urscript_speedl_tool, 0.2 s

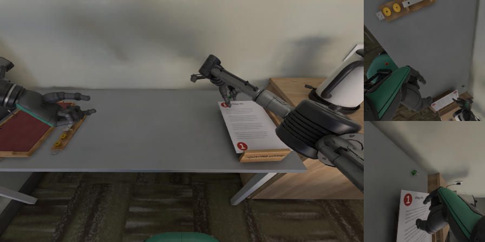R 231 384 491, 42 85 -31, 60 0 80, 27, tips 15 18 124, 15 76 125, 6 44 74, -10 40 66, -21 39 60. L -291 267 322, 94 15 32, 17 -99 -4, 23, tips 15 -21 125, 15 -73 126, 7 -44 74, -10 -40 66, -21 -39 60. Base. Head 0 36. Camera 483, 0 72 69, 100 0 0

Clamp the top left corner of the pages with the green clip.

speedl(in_tool([0.000, 0.000, 0.000, 0.00, 0.00, 0.00]), a=5) # right
rq_move(181) # right
set_thumb([0.000, 0.000, 0.000]) # right
set_index([0.000, 0.000, 0.000]) # right
set_middle([0.000, 0.000, 0.000]) # right
set_ring([0.000, 0.000, 0.000]) # right
set_little([0.000, 0.000, 0.000]) # right
speedl(in_tool([0.000, 0.000, 0.000, 0.00, 0.00, 0.00]), a=5) # left
rq_move(195) # left
set_thumb([0.000, 0.000, 0.000]) # left
set_index([0.000, 0.000, 0.000]) # left
set_middle([0.000, 0.000, 0.000]) # left
set_ring([0.000, 0.000, 0.000]) # left
set_little([0.000, 0.000, 0.000]) # left
set_base([0.173, -0.062, -0.01])
set_head([0.00, 0.00])
